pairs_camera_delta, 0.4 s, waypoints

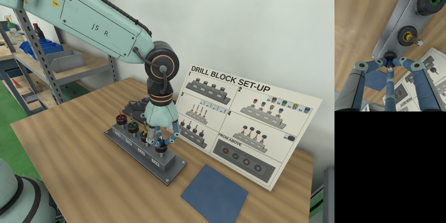R -18 91 492, -1 81 59, 62 -46 63, 18, tips 0 -18 147, 14 7 146, -14 8 146. Base. Camera 481, 1 -80 -59

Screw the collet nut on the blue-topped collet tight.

position x=-1 y=+3 z=+3 rotation rx=-0.9 ry=+45.4 rz=+33.6 grip=+1 thumb thumb_x=+0 thumb_y=+0 thumb_z=+0 index index_x=+0 index_y=+2 index_z=+2 middle middle_x=-2 middle_y=+0 middle_z=+2 | base forward=+0 left=+0 turn_left=+0.0
